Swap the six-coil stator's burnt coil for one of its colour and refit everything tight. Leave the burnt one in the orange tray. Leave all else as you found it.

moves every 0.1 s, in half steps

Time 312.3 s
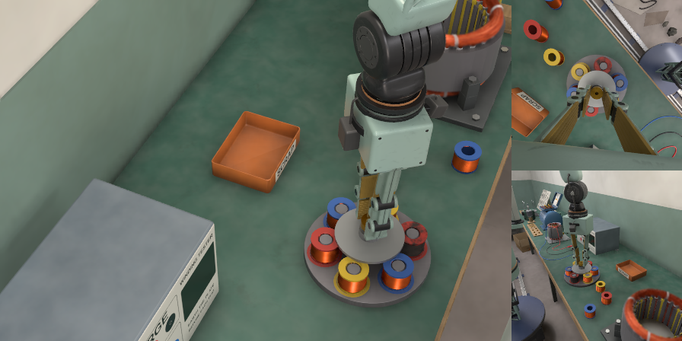C548 R540744449501600500529500404030e554547417

R500496500500416500500
R499496498498416501500
R502496499500418500500
R502496499502418499500
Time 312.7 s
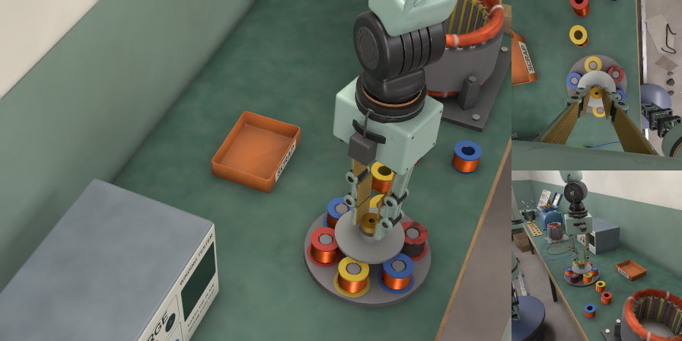C548 R540744449500600500575500434030e554547417

R500496500498416501500
R500496500498418501500
R500496500502418499500
R500496500504416499500
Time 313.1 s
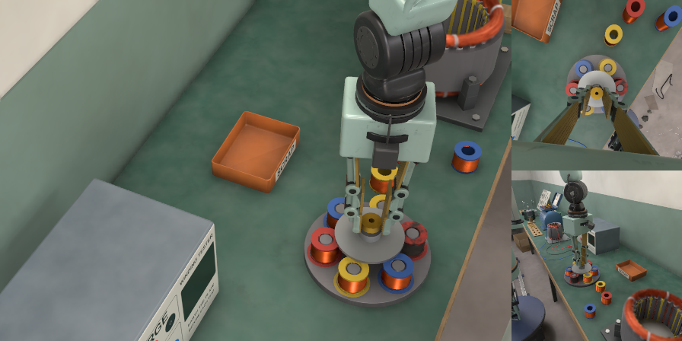C548 R540744449500600501600500498030e554547417

R500496500500430500500
R500496500496462501500
hold
hold
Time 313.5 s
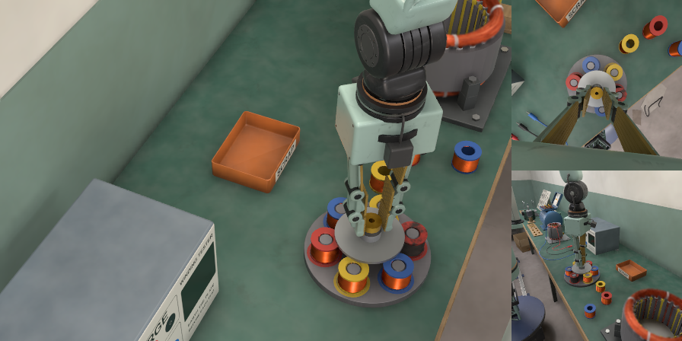C548 R540744449500600500597500523030e554547417

hold
R500496500499500498510
hold
hold
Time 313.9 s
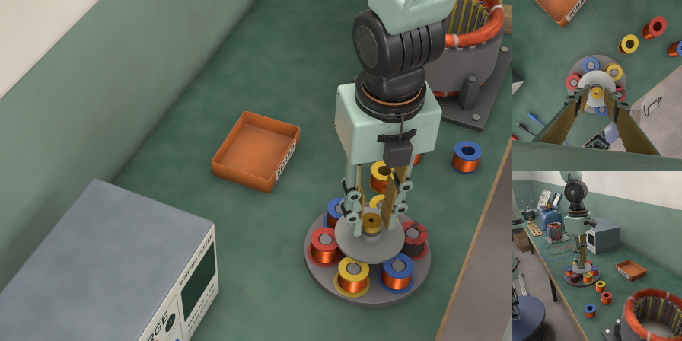C548 R540743449500600500597499523040e554546416

hold
R500502500500514500500
R500500500500546500500
R500500500500572500500
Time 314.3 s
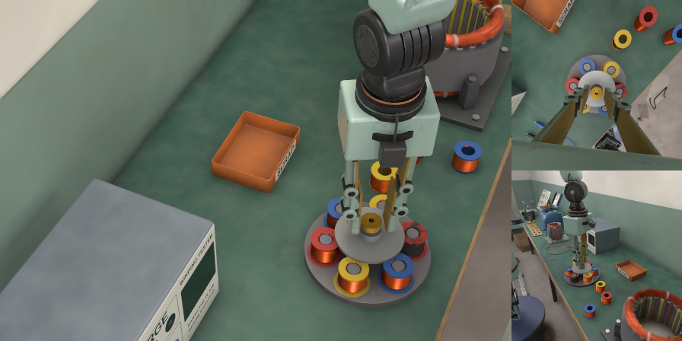C548 R540743449500600500600500500040e554546416

R499500498500582500500
R500502500500582500500
R500500500500582500500
R500500500500584500500
